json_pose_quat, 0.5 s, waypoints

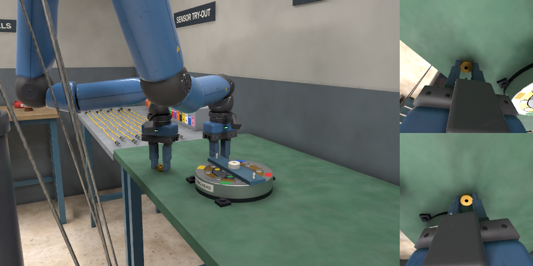R 481 49 880, 0 0 -100, 100 6 0, 29. L 316 113 879, 0 0 -100, 59 -81 0, 29. Base. Camera -86 -719 1188, 53 82 -23, 84 -54 0
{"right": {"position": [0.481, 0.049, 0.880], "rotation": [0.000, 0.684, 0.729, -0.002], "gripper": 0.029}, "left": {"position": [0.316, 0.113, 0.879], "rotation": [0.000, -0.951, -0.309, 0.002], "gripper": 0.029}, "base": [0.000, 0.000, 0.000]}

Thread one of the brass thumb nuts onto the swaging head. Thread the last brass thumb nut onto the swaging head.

{"right": {"position": [0.476, 0.032, 0.932], "rotation": [0.000, 0.646, 0.763, -0.002], "gripper": 0.000}, "left": {"gripper": 0.000}}
